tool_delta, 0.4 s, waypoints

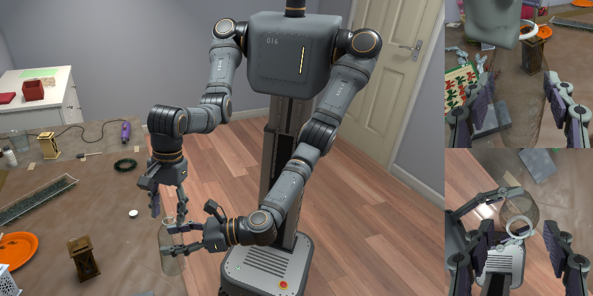R -126 510 541, -6 99 -13, -93 0 38, 55. L -126 596 540, -96 26 8, 8 0 100, 56. Camera 807, 0 52 86, 100 0 0

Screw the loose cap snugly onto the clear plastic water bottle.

R503515475503498485500 L500500500500500500497
